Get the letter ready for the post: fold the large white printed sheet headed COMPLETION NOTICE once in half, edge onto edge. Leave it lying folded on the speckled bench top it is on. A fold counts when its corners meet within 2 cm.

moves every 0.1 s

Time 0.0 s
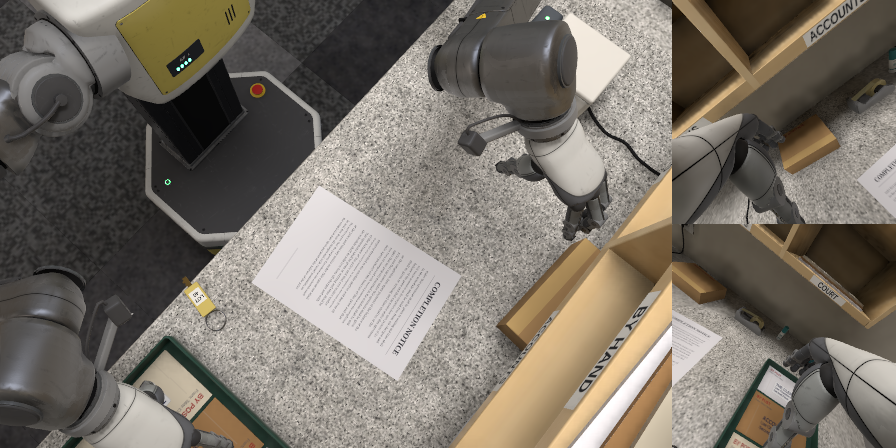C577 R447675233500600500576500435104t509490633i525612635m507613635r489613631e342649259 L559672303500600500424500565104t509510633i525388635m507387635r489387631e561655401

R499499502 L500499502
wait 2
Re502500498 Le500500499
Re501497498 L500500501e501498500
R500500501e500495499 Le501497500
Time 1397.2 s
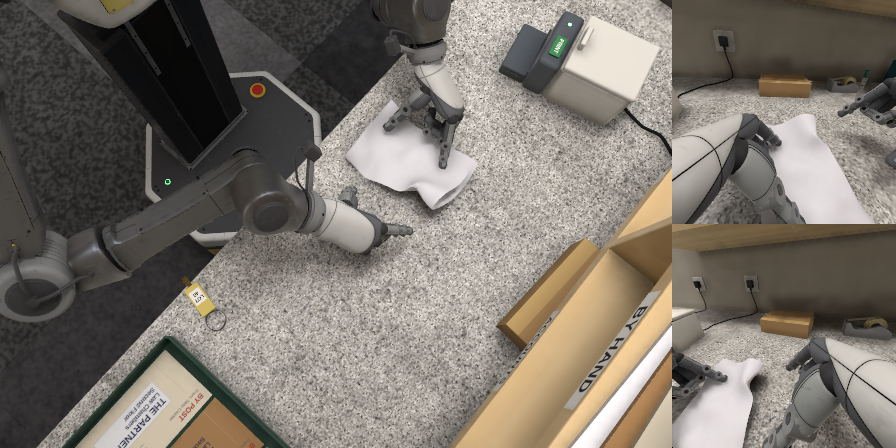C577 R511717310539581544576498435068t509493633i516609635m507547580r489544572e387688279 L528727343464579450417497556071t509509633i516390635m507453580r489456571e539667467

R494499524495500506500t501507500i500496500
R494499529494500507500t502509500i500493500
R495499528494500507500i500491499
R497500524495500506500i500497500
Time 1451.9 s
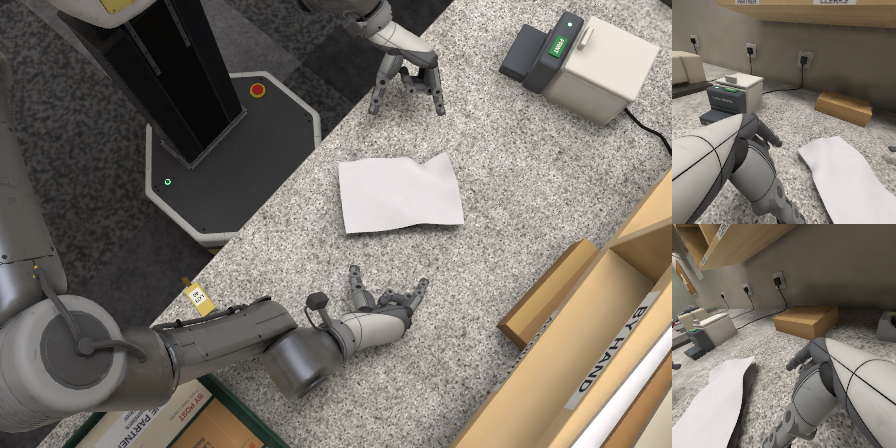C577 R515722283514565575597504478068t509494634i516609635m507548580r489543571e429621250 L523714354500577436400497496068t509507634i516392636m507453580r489456572e519686469

L504498489504500506500
L508497478507501513500
L508497473509501516500e526496461
L506497475509501516500
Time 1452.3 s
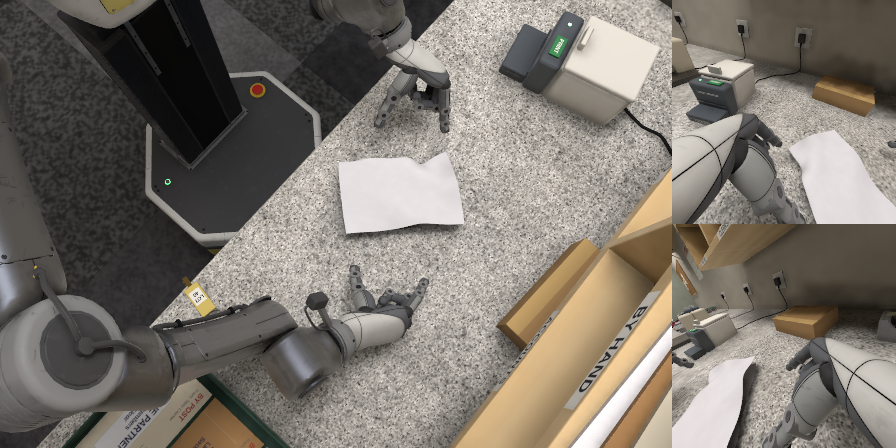C577 R515722283514565575597504478068t509494634i516609635m507548580r489543571e429621250 L525714345485581443402479496068t509507634i516392636m507453580r489456572e525686459

L504498478508501512500
L501499482505501508500
L499502484502501504500
L499506486
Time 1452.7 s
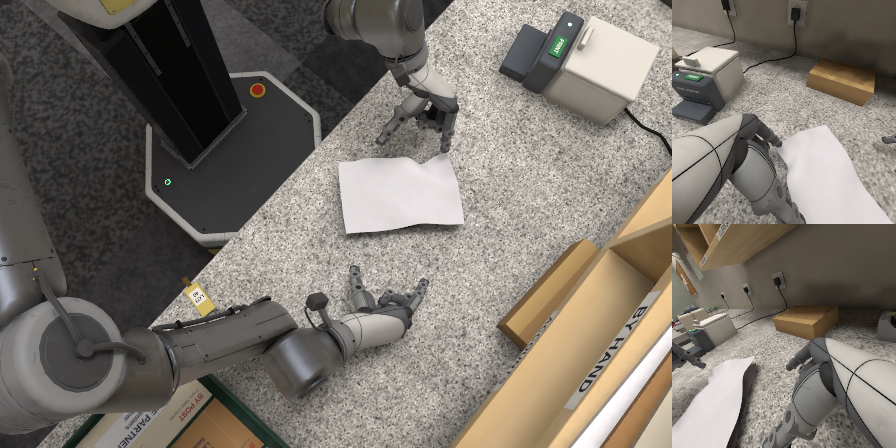C577 R515722283514565575597504478068t509494634i516609635m507548580r489543571e429621250 L526714338476582448405469496068t509507634i516392636m507453580r489456572e530685448

L499508490
L500508495
L500509499
L500510501
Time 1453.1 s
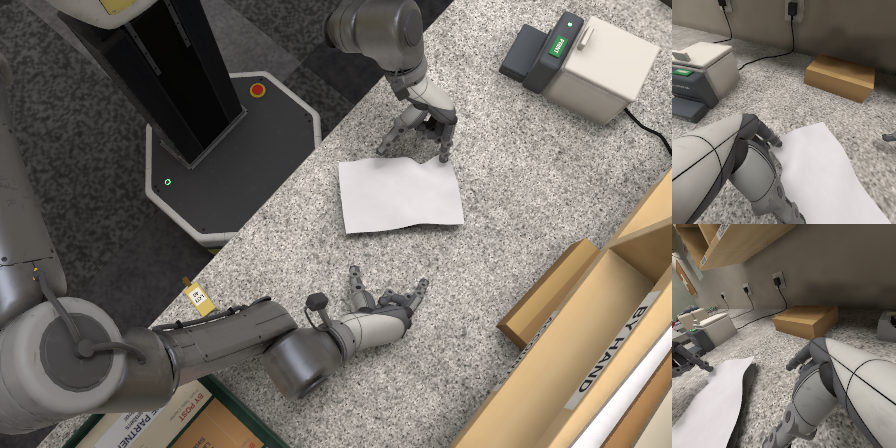C577 R515722283514565575597504478068t509494634i516609635m507548580r489543571e429621250 L526719335476582449405469496068t509507634i516392636m507453580r489456572e529687446

L500510501e500500500
L499510501
L500509501
L500508501
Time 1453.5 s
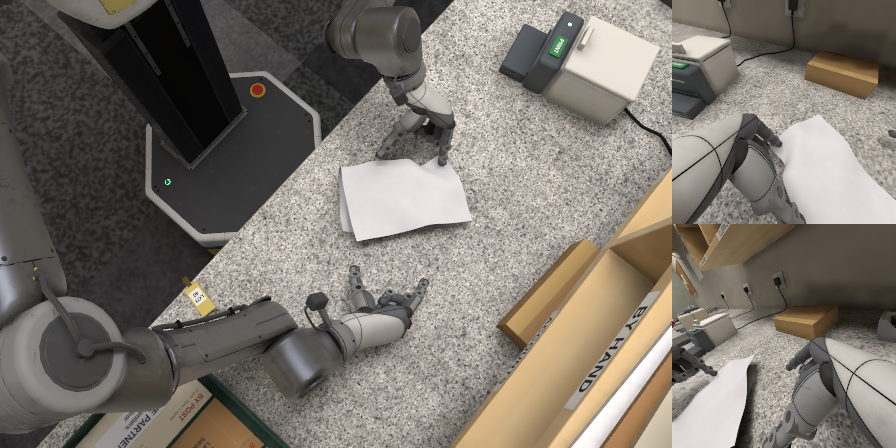C577 R515722283514565575597504478068t509494634i516609635m507548580r489543571e429621250 L526723335476582449405469496068t509507634i516392636m507453580r489456572e528687446

L500508501
L499508502
L499507502
L500506501
